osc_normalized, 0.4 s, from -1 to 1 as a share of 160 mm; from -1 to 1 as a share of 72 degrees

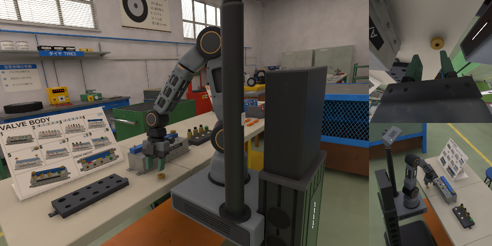R 294 162 905, -2 20 -98, -93 -35 -5, 42. Base. Camera -321 617 1262, 67 -70 -24, -73 -68 -7

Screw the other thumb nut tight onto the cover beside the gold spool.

[0.002, -0.002, -0.047, 0.048, -0.040, 0.190, 0.12, 0.000, 0.000, 0.000]
